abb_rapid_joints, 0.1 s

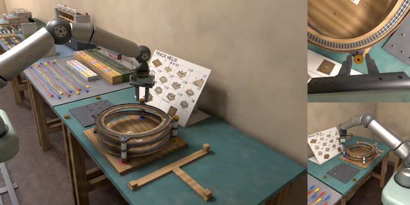R joints 0 54 -17 63 15 65 126, 699 -101 117, 0 0 -100, -60 80 0, 34. Torso joints 513. Base. Camera 36 -1085 691, 54 72 -45, 81 -59 3
MoveAbsJ [0.2,54.1,-16.8,62.6,14.9,65.4,126.3], vmax, fine, tool0;
g_MoveTo 34.3;
Set_torso [513.0];
Set_base [0.0,0.0,0.0];

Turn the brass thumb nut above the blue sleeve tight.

MoveAbsJ [4.0,53.3,-9.2,62.6,8.1,64.7,102.8], vmax, fine, tool0;
Set_base [0.0,-0.2,0.0];
